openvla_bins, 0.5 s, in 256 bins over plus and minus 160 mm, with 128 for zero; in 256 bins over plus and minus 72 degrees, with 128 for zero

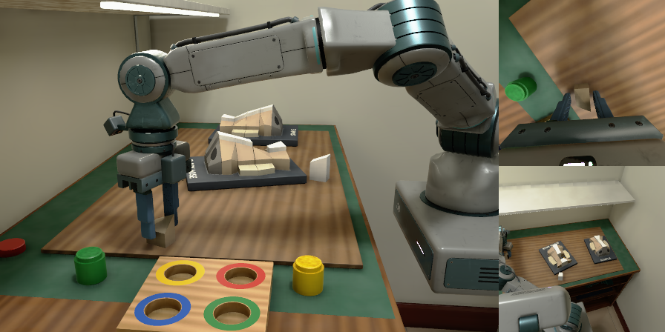R -137 89 702, 1 95 30, 51 -26 82, 42. Base. Camera 334, 0 -95 -30

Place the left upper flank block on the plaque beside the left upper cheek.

128 126 127 128 128 128 2 128 128 128
